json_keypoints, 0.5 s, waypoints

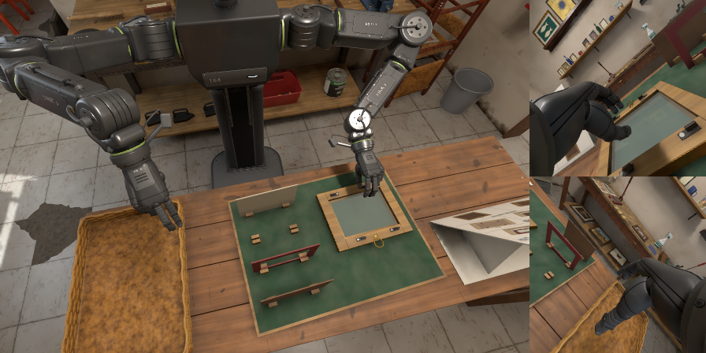R 553 -167 312, -1 0 -100, 95 30 -1, 81, tips 13 -11 103, 20 89 104, 5 90 105, -9 34 56, -18 33 50. L 484 340 98, 47 2 -88, -88 -10 -47, 30, tips 13 -18 105, 20 -61 105, 5 -61 105, -8 -34 56, -18 -33 50. Base. Camera 795 1 808, -49 6 -87, 14 99 -1
{"right": {"points": [553.7, -166.6, 431.7, 505.0, -181.7, 312.0, 600.9, -151.3, 311.4], "thumb": [12.6, -10.6, 103.2], "index": [19.8, 88.9, 104.3], "middle": [5.3, 89.6, 105.3], "ring": [-8.6, 33.9, 55.7], "little": [-18.2, 32.9, 50.4]}, "left": {"points": [427.7, 337.2, 204.2, 462.0, 337.7, 86.4, 506.3, 342.7, 110.2], "thumb": [12.7, -17.8, 104.5], "index": [20.2, -61.0, 104.9], "middle": [5.4, -60.7, 105.3], "ring": [-8.5, -33.6, 55.7], "little": [-17.9, -32.8, 49.8]}, "base": [0.0, 0.0, 0.000]}

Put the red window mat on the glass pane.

{"right": {"points": [553.5, -168.1, 431.7, 505.1, -182.2, 311.7, 600.9, -151.7, 311.6], "thumb": [12.5, -10.3, 103.3], "middle": [4.8, 89.6, 105.3], "ring": [-8.6, 33.1, 56.5], "little": [-17.5, 32.6, 50.4]}, "left": {"points": [450.7, 298.2, 232.4, 486.2, 298.9, 115.3, 528.1, 303.6, 137.7], "thumb": [12.5, -17.9, 104.5], "index": [20.0, -59.6, 104.9], "middle": [5.4, -59.6, 105.3], "ring": [-8.5, -33.7, 55.7], "little": [-17.9, -32.8, 50.8]}, "base": [-0.1, 0.0, 0.000]}
